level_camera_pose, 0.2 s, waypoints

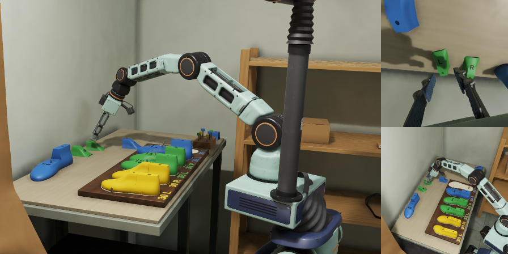R -383 419 1702, -48 87 11, 7 16 -98, 52. Base. Camera 507, 1 22 98, 100 -3 0
R404605676452587511507516402052 B500500500

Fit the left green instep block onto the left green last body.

R403608677452587511507517402052 B501499500
